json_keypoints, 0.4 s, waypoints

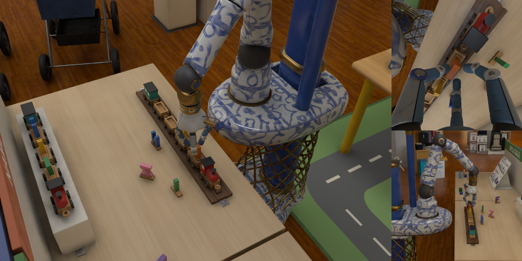R 368 156 915, -6 2 -100, 100 7 -5, 30, tips 0 -23 146, 20 12 147, -20 11 147. Base. Camera 765 905 1796, -34 -63 -70, -88 47 0
{"arm": {"points": [375.1, 152.7, 1035.2, 343.3, 153.9, 916.8, 393.4, 157.3, 914.1], "thumb": [0.0, -23.3, 146.4], "index": [20.3, 11.5, 146.7], "middle": [-19.7, 11.5, 146.8]}, "base": [0.0, 0.0, 0.000]}

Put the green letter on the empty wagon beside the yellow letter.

{"arm": {"points": [406.9, 169.7, 1085.2, 377.6, 171.0, 966.7, 422.7, 174.1, 964.2], "thumb": [0.0, -23.0, 146.2], "index": [19.8, 11.2, 146.0], "middle": [-18.6, 11.3, 146.8]}, "base": [0.0, -0.1, 0.000]}
